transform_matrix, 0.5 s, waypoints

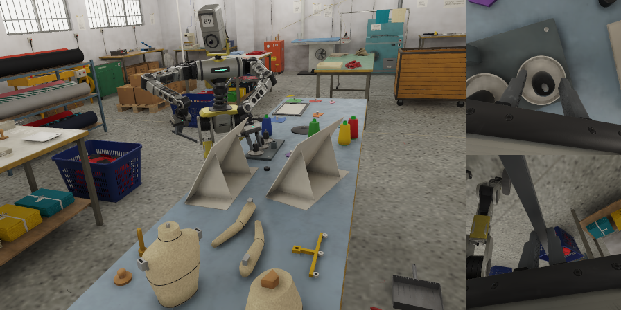R 374 -309 116, -41 -22 -88, 47 -88 0, 13. L 602 91 57, 33 18 -93, 48 -88 0, 51. Base. Camera 2317 -311 712, -92 15 -37, 18 98 -6
right matrix: 0.781 0.468 -0.413 0.374 0.414 -0.884 -0.219 -0.309 -0.468 0.000 -0.884 0.116; gripper: 0.013
left matrix: 0.814 0.479 0.330 0.602 0.441 -0.878 0.185 0.091 0.378 -0.005 -0.926 0.057; gripper: 0.051
base: 0.000 0.000 0.000

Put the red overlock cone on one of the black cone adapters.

right matrix: 0.818 0.550 -0.170 0.411 0.538 -0.835 -0.114 -0.218 -0.204 0.002 -0.979 0.150; gripper: 0.000
left matrix: 0.814 0.478 0.331 0.585 0.442 -0.878 0.183 0.101 0.378 -0.003 -0.926 0.141; gripper: 0.050
base: 0.000 0.000 0.001
